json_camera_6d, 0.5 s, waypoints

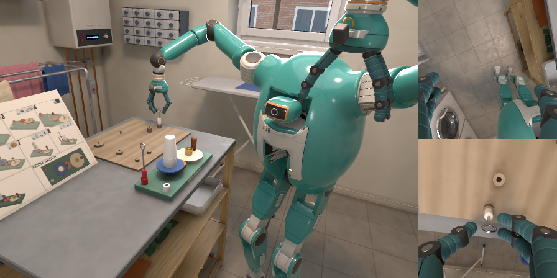R -238 -140 1301, -6 91 42, -97 -15 19, 28, tips 0 -23 146, 12 22 147, -12 22 147. L 243 -71 500, -5 90 42, -65 -35 67, 126, tips 0 75 145, 12 -74 147, -12 -74 147. Base. Camera 540, 5 -90 -42
{"right": {"position": [-0.238, -0.140, 1.301], "rotation": [-0.236, 0.394, -0.888, -0.970, -0.147, 0.192], "gripper": 0.028, "thumb": [0.000, -0.023, 0.146], "index": [0.012, 0.022, 0.147], "middle": [-0.012, 0.022, 0.147]}, "left": {"position": [0.243, -0.071, 0.500], "rotation": [-0.757, 0.240, -0.608, -0.651, -0.353, 0.672], "gripper": 0.126, "thumb": [0.000, 0.075, 0.145], "index": [0.012, -0.074, 0.147], "middle": [-0.012, -0.074, 0.147]}, "base": [0.000, 0.000, 0.000]}

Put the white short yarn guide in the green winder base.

{"right": {"position": [-0.240, -0.100, 1.318], "rotation": [-0.236, 0.395, -0.888, -0.970, -0.146, 0.193], "gripper": 0.026, "thumb": [0.000, -0.023, 0.146], "index": [0.012, 0.021, 0.147], "middle": [-0.012, 0.022, 0.147]}, "left": {"position": [0.243, -0.071, 0.500], "rotation": [-0.757, 0.240, -0.608, -0.651, -0.354, 0.672], "gripper": 0.126, "thumb": [0.000, 0.075, 0.145], "index": [0.012, -0.074, 0.147], "middle": [-0.012, -0.074, 0.147]}, "base": [0.000, 0.000, 0.000]}
